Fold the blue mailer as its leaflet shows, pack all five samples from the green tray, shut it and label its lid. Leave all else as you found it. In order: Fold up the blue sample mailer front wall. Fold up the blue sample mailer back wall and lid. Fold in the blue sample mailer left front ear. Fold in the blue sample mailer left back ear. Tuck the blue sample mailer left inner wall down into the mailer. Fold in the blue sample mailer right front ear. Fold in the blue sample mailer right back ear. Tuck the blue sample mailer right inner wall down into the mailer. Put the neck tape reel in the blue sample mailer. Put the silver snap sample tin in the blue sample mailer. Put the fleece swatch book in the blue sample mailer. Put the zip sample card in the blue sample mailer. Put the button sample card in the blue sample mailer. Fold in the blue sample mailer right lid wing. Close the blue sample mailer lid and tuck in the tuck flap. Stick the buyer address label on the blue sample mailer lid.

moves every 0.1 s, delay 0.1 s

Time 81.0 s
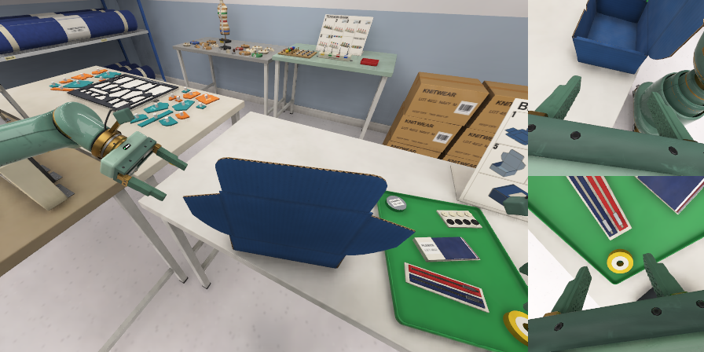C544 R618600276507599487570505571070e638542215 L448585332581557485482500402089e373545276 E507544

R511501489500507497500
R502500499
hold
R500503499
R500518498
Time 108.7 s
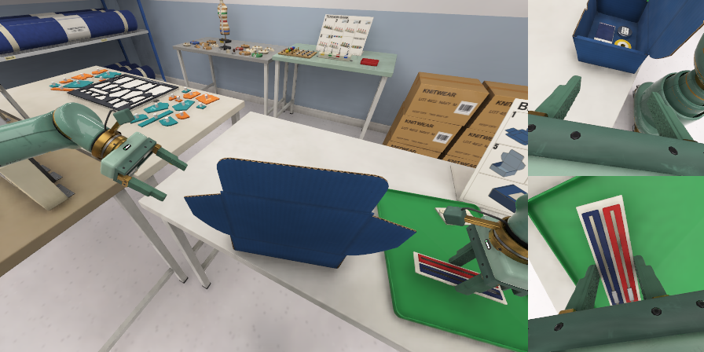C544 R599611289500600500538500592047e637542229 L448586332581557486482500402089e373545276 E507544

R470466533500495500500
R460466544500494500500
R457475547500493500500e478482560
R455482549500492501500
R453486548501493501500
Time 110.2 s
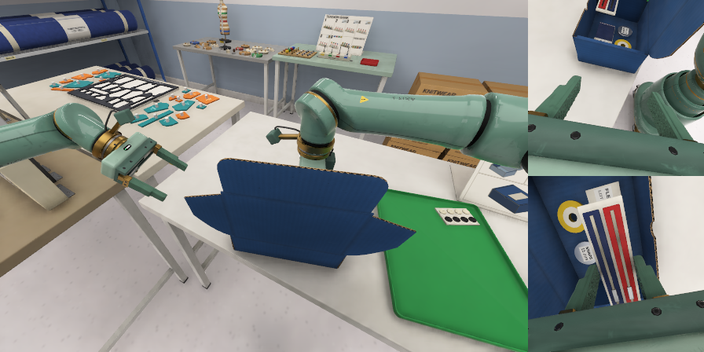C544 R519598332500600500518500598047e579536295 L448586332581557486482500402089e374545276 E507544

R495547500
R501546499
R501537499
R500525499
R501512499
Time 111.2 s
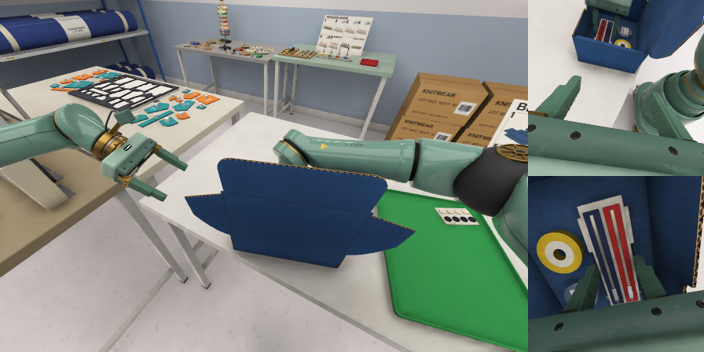C544 R516620332500600501518499598061e576549296 L448586333581557486482500402089e374545276 E507544

hold
hold
R500493499
R500471501
R503447502500500500507
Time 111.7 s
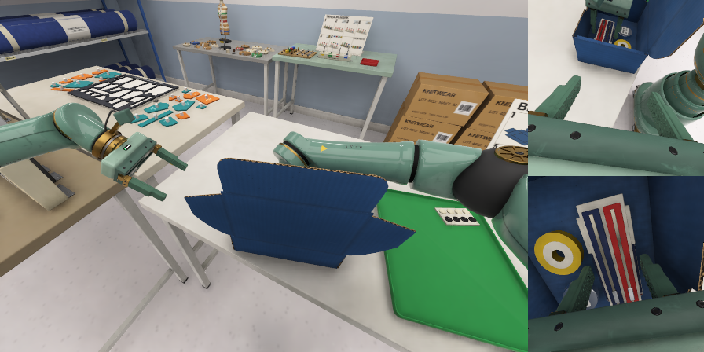C544 R516620332500600501518499598062e576549295 L448586332581557486482500402089e374545276 E507544

R515439502
R530450501499499500500
R549471501499498500500
R562490501499497500500
R569501500500497500500
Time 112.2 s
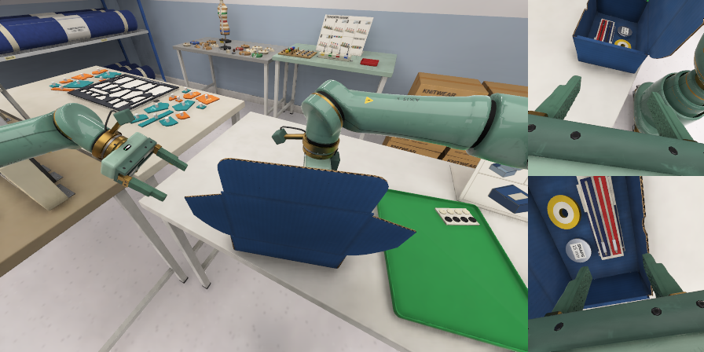C544 R531597333500600501516499599069e587534292 L448586332581557486482500402089e374545276 E507544

R569502500500497500500
R571502500500497500500
R569502500
R570502500500498499500
R569502500500497499500
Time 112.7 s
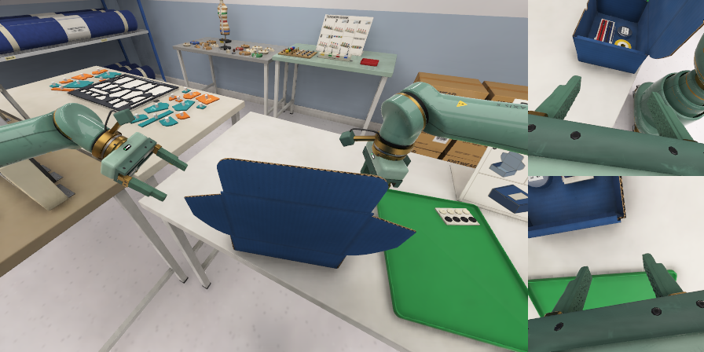C544 R570598334499600501511499599069e613533275 L448586332581557486482500402089e373545276 E507544

R569502500500497499500
R569502500500498500500
R569502501500498500500
R569502501500497499500
R568502501500497499500
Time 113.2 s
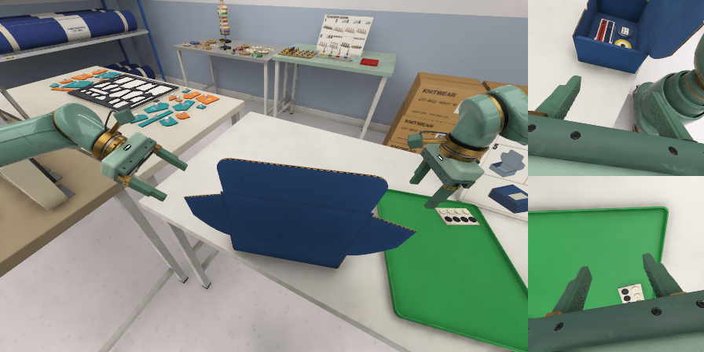C544 R603600334499600501506499600069e622534265 L448586332581557486482500402089e373545276 E507544

R569502500500497499500
R569503500
R564503501500498499500
R541501501
R515499501
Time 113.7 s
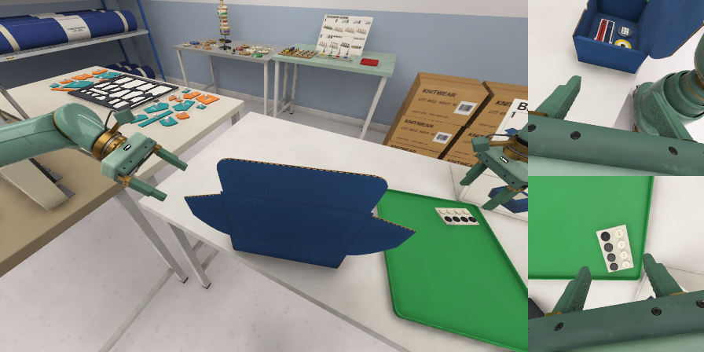C544 R637601334499600500502500600069e624536263 L448586332581557486482500402089e373545276 E507544

R501499500
hold
R498503500500500500505
R489516499
R479532498
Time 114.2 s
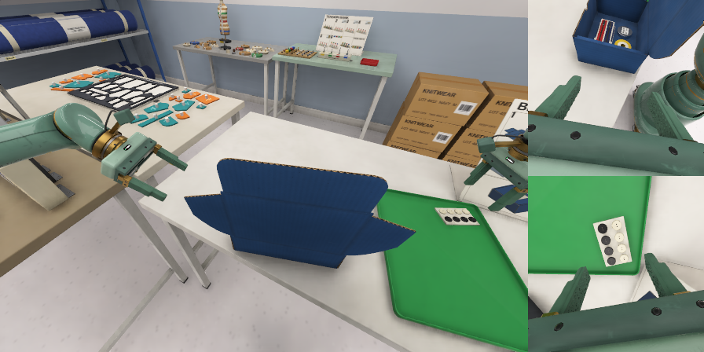C544 R638602334500600500502500600074e624537264 L448586332581557486482500402089e373545276 E507544

R479540498
R484540499
R491535499
R497527499
R500514499
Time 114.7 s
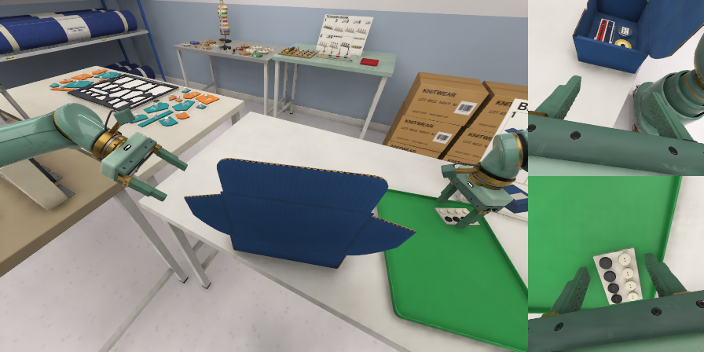C544 R630621333500600500502500600074e623545264 L448586332581557486482500402089e373545276 E507544

R500504500
R500501500501500500468
hold
hold
hold
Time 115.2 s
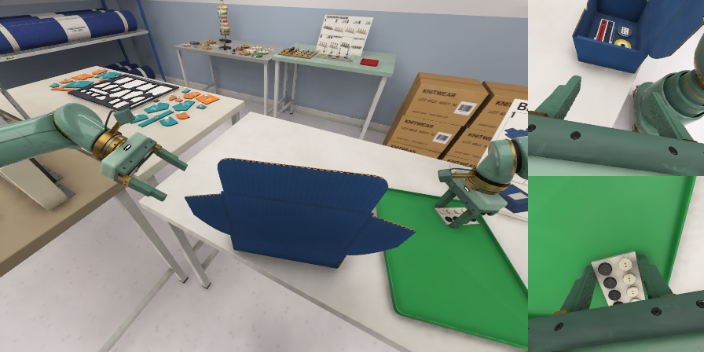C544 R630624334500600500502500600055e623547265 L448586332581557486482500402089e374545276 E507544

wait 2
R500500500
R500495500
R500487500
R500472499
R500463499
R500473499
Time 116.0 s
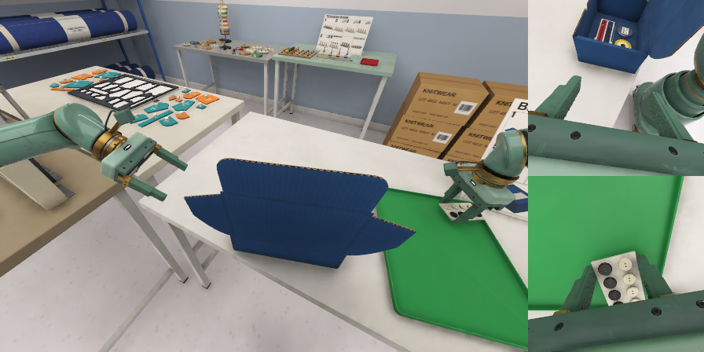C544 R630614334500600501502499600055e625542263 L448586332581557486482500402089e374545276 E507544

R500489499
hold
hold
R473491500
R445482500500501500500
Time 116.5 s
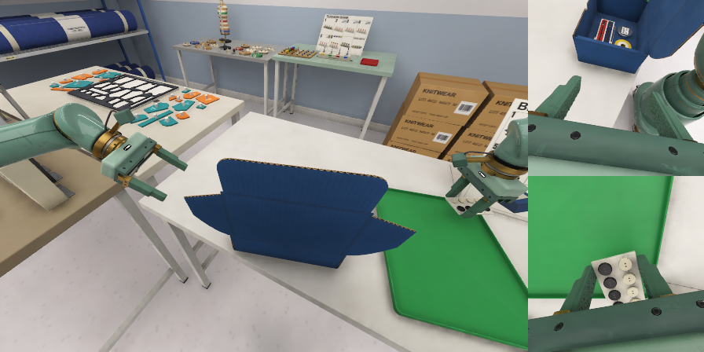C544 R629611333499600500502500600055e625541262 L448586332581557486482500402089e373545276 E507544

R431477499499502499500
R431478499499502500500
R431481499499502501500
R430485499500502501500
R429489499500503500500
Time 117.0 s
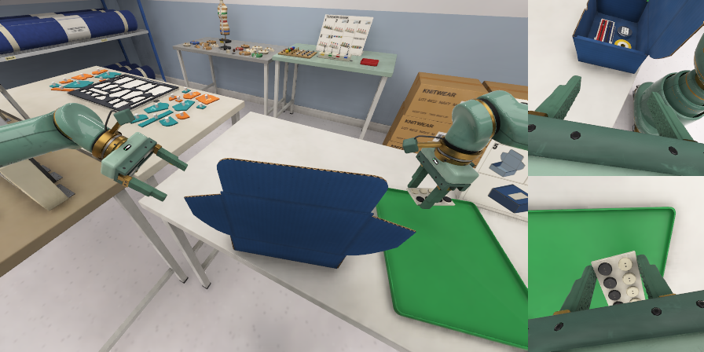C544 R594601334500600500505500600055e622535266 L448586332581557486482500402089e373545276 E507544

R429493500500503500500
R429495500500503501500
R428496500500503501500
R429496500500503501500
R430496500500503501500
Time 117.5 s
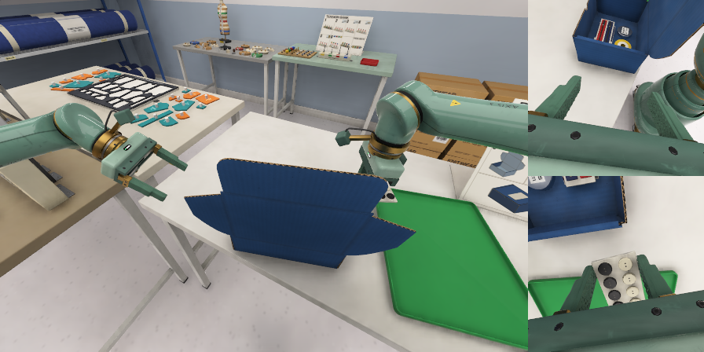C544 R558598334500600500511500599055e609534279 L448586332581557486482500402089e374545276 E507544

R429496500500503501500
R430496500500503500500
R430496500500503500500
R433500500500503500500
R447516499501502501500
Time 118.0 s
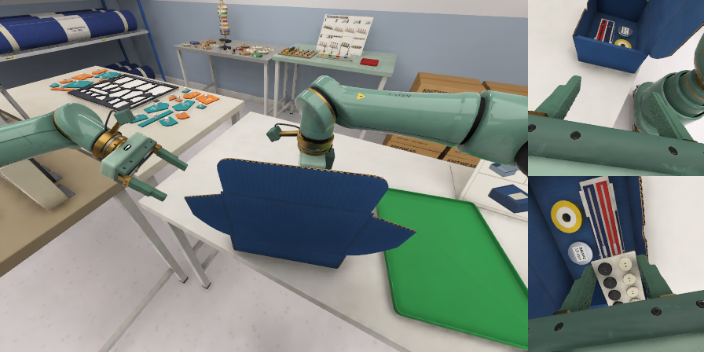C544 R521596334501600500516500599055e584533293 L448586332581557486482500402089e374545276 E507544

R466533499501501501500
R485543499
R495545499
R500538499
R501526499
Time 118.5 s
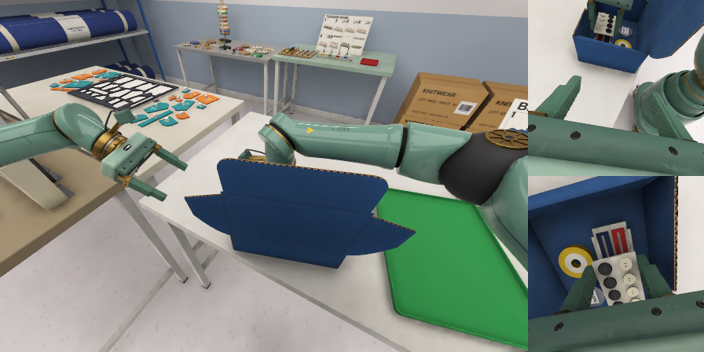C544 R508616333500600500518500598055e569546297 L448586332581557486482500402089e374545276 E507544

R501513500
hold
R501501500
hold
R501501500500500500515
hold
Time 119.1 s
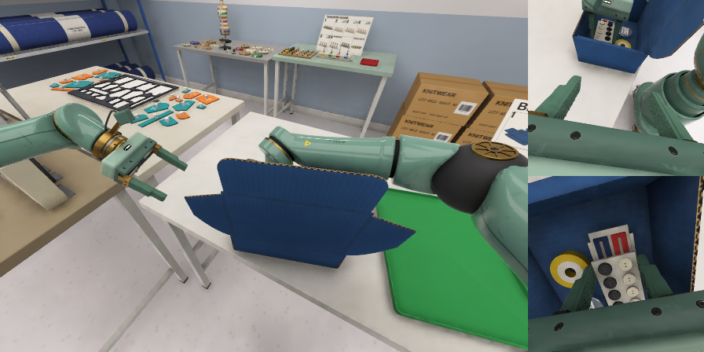C544 R508619333500600500518500598055e569548297 L448586333581557486482500402089e374545276 E507544

hold
hold
R500497499
R500489499
R500480500
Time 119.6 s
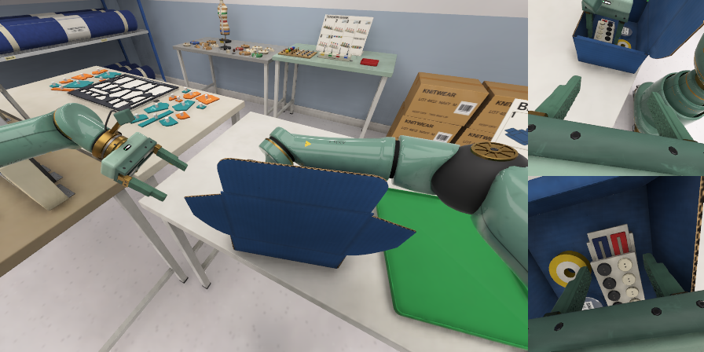C544 R508619333500600500518500598070e569548296 L448586332581557486482500402089e374545276 E507544

R500469500
R500462499
R500458499
R500461499
R500475499
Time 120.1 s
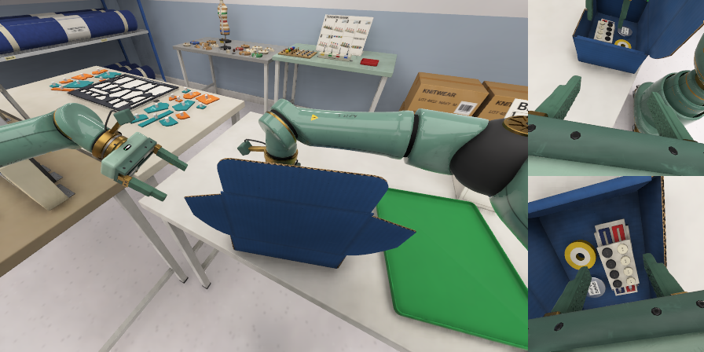C544 R508603333500600501518499598070e570538296 L448586332581557486482500402089e374545276 E507544

R500490499
hold
hold
R521498508502500511500 L508500478500501486460
R543497516504500522470 L515500457499502472460
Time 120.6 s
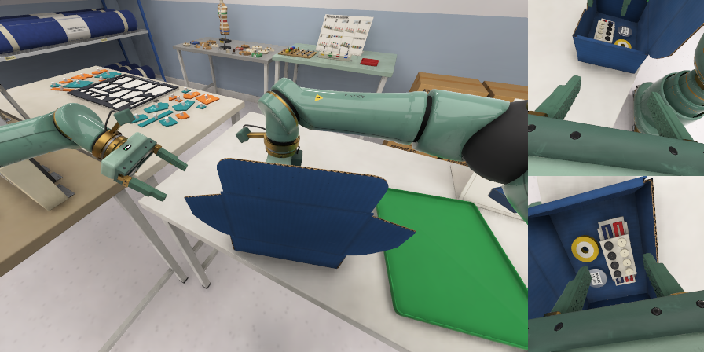C544 R508597333500600500518500598070e570534296 L448586332581557486482500402089e374545276 E507544

R557501518505501527500 L518501446499502466460
R553507515505500526500 L518499448499501468481
R544517514504500523500 L515500449499500477500
R532524512503500518500 L516499452499500487500
R514529508502501511500 L530499464
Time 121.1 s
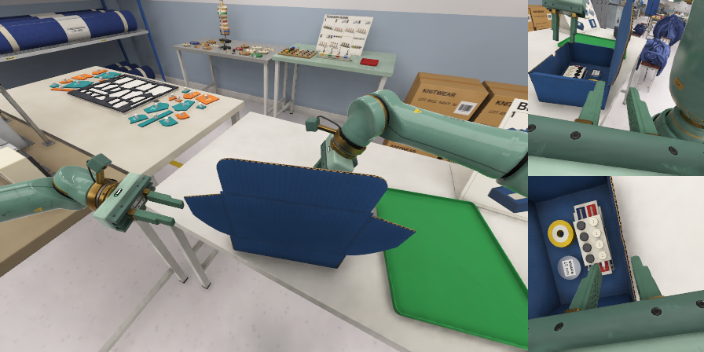C544 R532599341460591507518500598040e603548284 L456587308598513483482508402030e367551262 E507544

R497528504501501505460 L541499479
R492518502 L529499492
L511499498
R499504500501500499500
L500500501500500500518
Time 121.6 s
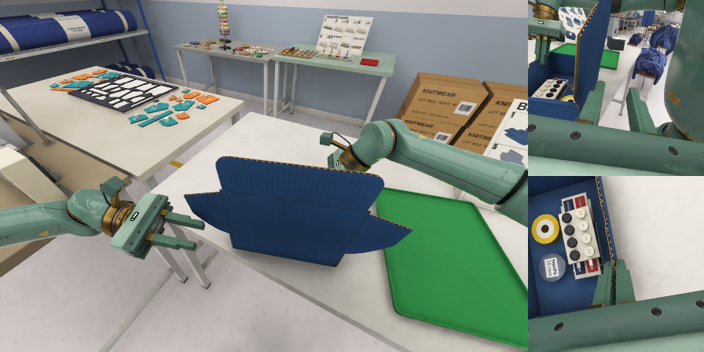C544 R534609344450586509518501598003e605557281 L470586298598509483482509402030e368553263 E507544

L498500506
L496499511500500500534
L499499514e503498509
L504499514500500500515
L510498514
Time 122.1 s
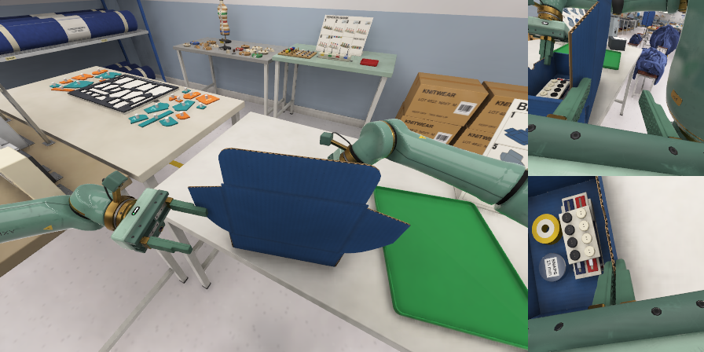C544 R534609344450586509519500598003e605557281 L469586302598509482482509402065e369553265 E507544

L515498512500500500505
L522498510
L526498508
R499504500 L529498504
L530498499
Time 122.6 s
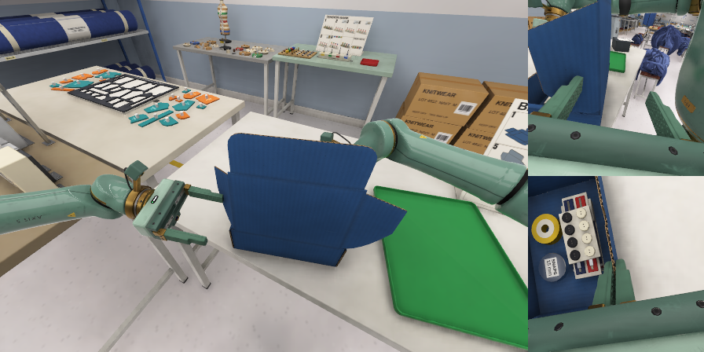C544 R534609344450586509518500598003e605556281 L477585308598509483482508402085e373555273 E507544

L529499495
L527499493
L526500491
L524500492500500500460
L518500494500500500460
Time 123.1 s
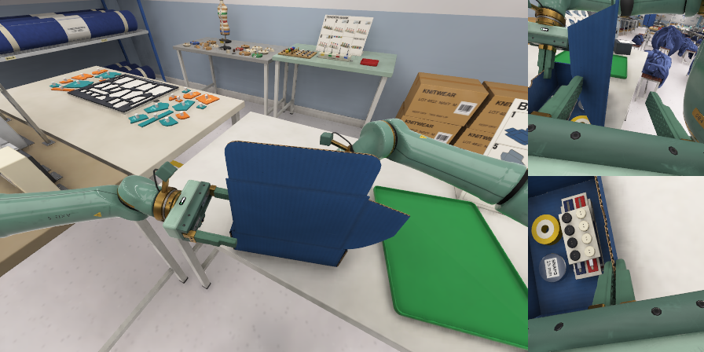C544 R534609344450586509518500598002e605556281 L491585306598509483482509402085e378559280 E507544

L511500497500500500460
L505500498500500500460
L502500499500500500462
hold
hold
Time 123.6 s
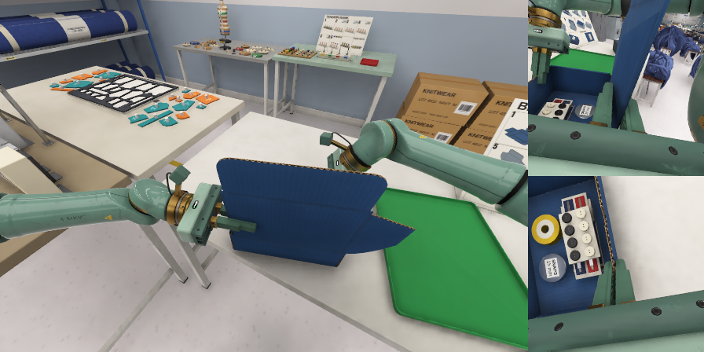C544 R534609343450586509517500598002e605556281 L496585305598509484484509402010e380561282 E507544

hold
hold
R499504501501501499527
hold
hold
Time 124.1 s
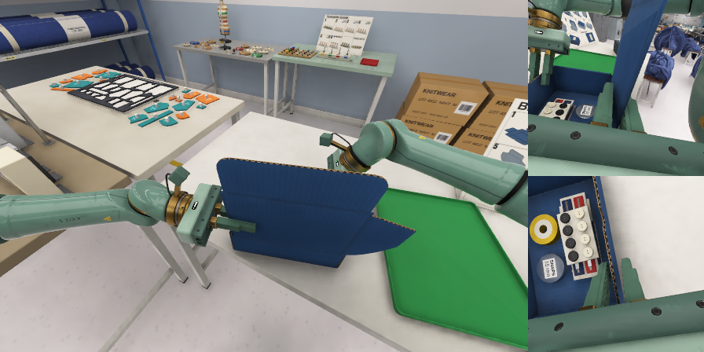C544 R534610343451586509518500598029e605556281 L496585304598508484483509402009e380561281 E507544

hold
R508488498
R521468495500500502500
R534456488501500508500
R541459479503500516500 L500500499
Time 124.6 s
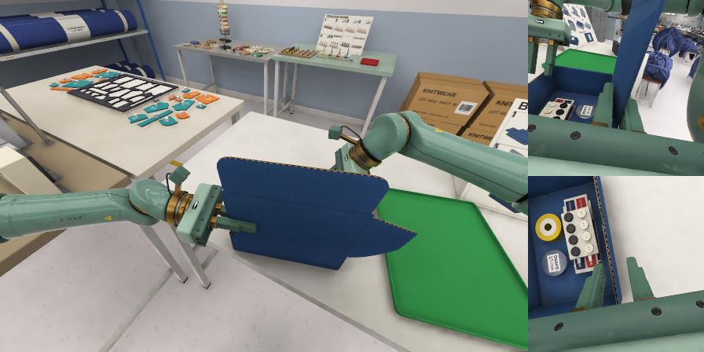C544 R539602342449585510518499598029e608554279 L496585304598508483483509402009e381561282 E507544

R547466472504500523500
R549471468505499528500
R544474465506499529500
R538476458506499529500
R526480450507499527500
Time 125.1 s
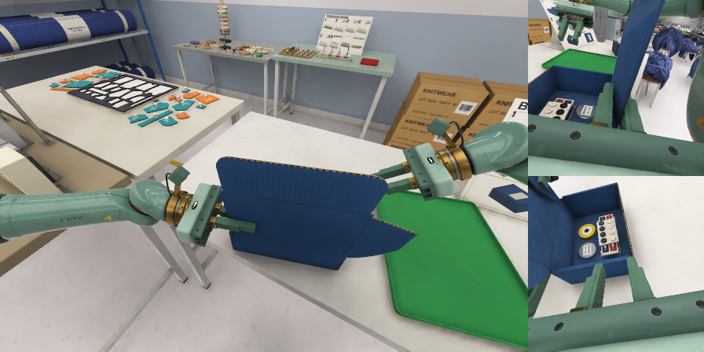C544 R562586327418555516519499598029e629556253 L496585304598508483483509402009e380561282 E507544

R511485442507499524500
R500490438507498520500
R497491436507498519500
R493492437507498517500
R486494439505499513500
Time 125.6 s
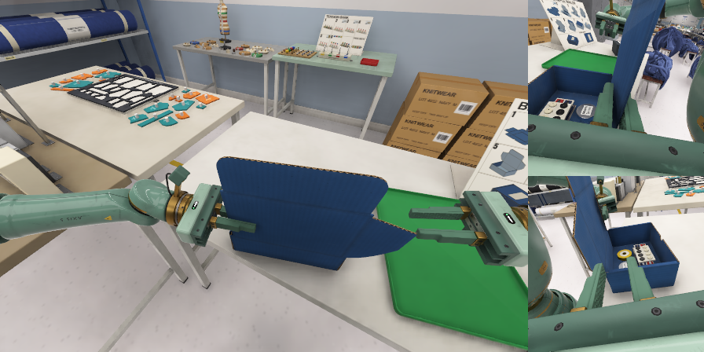C544 R566579297404519520519493598029e637550222 L496585304598508483483509402009e380561282 E507544

R472496454503499508500
R455498480501499504500
R459500500500499502518
R481499508
R500498510500500500535
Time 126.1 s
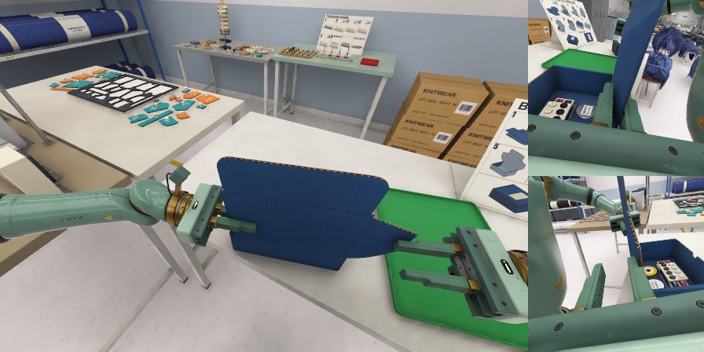C544 R550578283402508519519491598045e638544215 L496585304598508483482508402009e381561282 E507544

R504498512500500500500
R499498515500500500514
R494498518
R488498518500501500506
R483498517
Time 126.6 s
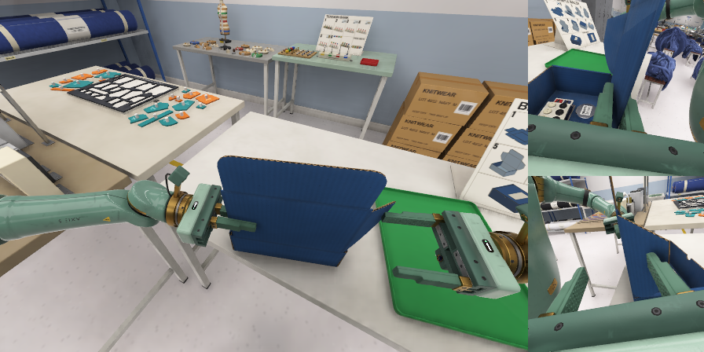C544 R549577291402509519518491598084e637550220 L496585305599508486485508402009e380561281 E507544

R478498515
R475499512e495515521
R474499507
R474499503
R475500501
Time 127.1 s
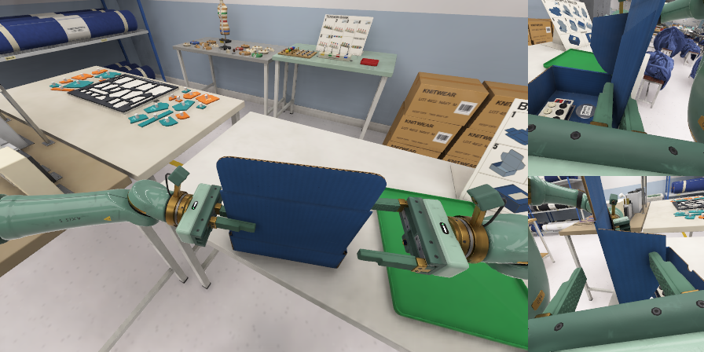C544 R536577297402509519519491598085e635560231 L496585305598508484483509402009e380561281 E507544

R475500501
R478500501500499500460
R485500501500499500460
R492500501500500500460
R497500499500500500460
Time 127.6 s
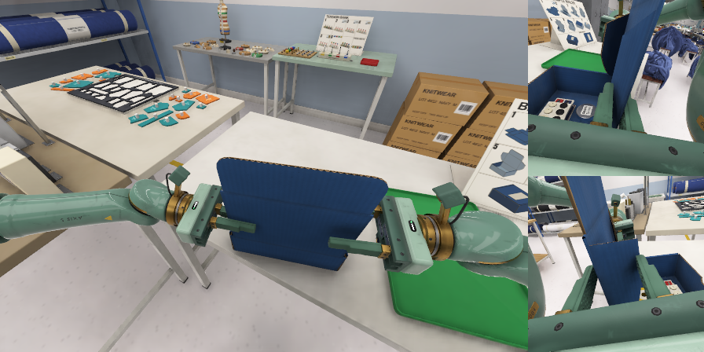C544 R527577298402508519518491598044e633564237 L496585304598508483482509402009e381561282 E507544

R499499499500500500460
R500499500500500500492
R500499500500500500495
R500499500501500500495
R500499500501499500495
